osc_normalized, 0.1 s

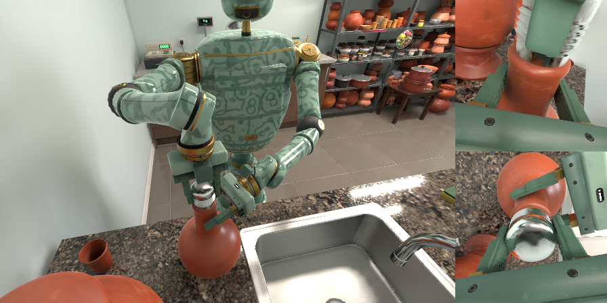R 542 -237 284, 0 0 -100, -16 99 0, 53. L 544 -244 210, 32 -92 -20, -94 -33 0, 57. Camera 884 -240 655, -79 14 -60, 20 98 -3

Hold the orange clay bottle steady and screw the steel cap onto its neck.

[0.000, 0.000, 0.000, 0.010, -0.004, -0.310, 0.22, 0.000, 0.000, 0.000, 0.000, 0.000, 0.000, 0.15]
